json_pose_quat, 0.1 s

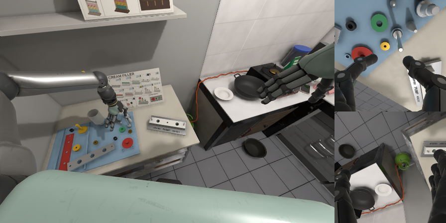R 409 -346 1360, 0 0 -100, 0 100 0, 126, tips 0 -75 145, 23 74 147, 0 74 147, -23 74 147. L 515 354 978, -2 -3 -100, 89 -45 0, 40, tips 0 30 145, 23 -103 129, 0 -28 146, -23 -102 129. Base. Camera 128 3 1609, 60 6 -80, 10 -99 0
{"right": {"position": [0.409, -0.346, 1.360], "rotation": [0.001, 0.000, -1.000, -0.001], "gripper": 0.126, "thumb": [0.000, -0.075, 0.145], "index": [0.023, 0.074, 0.147], "middle": [0.000, 0.074, 0.147], "ring": [-0.023, 0.074, 0.147]}, "left": {"position": [0.515, 0.354, 0.978], "rotation": [0.007, 0.850, 0.526, -0.014], "gripper": 0.040, "thumb": [0.000, 0.030, 0.145], "index": [0.023, -0.103, 0.129], "middle": [0.000, -0.028, 0.146], "ring": [-0.023, -0.102, 0.129]}, "base": [0.000, 0.000, 0.000]}

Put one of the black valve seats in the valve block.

{"right": {"position": [0.409, -0.347, 1.359]}, "left": {"position": [0.515, 0.353, 0.978], "gripper": 0.041, "middle": [0.000, -0.028, 0.147], "ring": [-0.023, -0.103, 0.130]}, "base": [-0.002, 0.029, -0.002]}
